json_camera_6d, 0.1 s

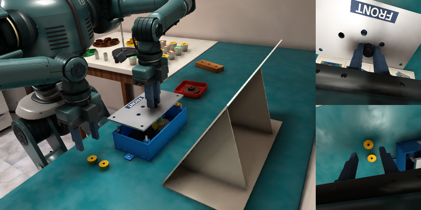R -187 94 703, 5 87 49, 54 -44 72, 46. L -13 -11 772, 7 87 49, 54 -44 71, 21. Base. Camera 487, -7 -87 -49
{"right": {"position": [-0.187, 0.094, 0.703], "rotation": [-0.840, -0.227, 0.494, 0.541, -0.440, 0.717], "gripper": 0.046}, "left": {"position": [-0.013, -0.011, 0.772], "rotation": [-0.838, -0.216, 0.501, 0.541, -0.443, 0.715], "gripper": 0.021}, "base": [0.000, 0.000, 0.000]}

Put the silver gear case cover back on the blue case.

{"right": {"position": [-0.187, 0.094, 0.703], "rotation": [-0.840, -0.227, 0.494, 0.540, -0.440, 0.717], "gripper": 0.046}, "left": {"position": [-0.003, 0.003, 0.773], "rotation": [-0.837, -0.215, 0.504, 0.543, -0.442, 0.714], "gripper": 0.013}, "base": [0.000, 0.000, 0.000]}
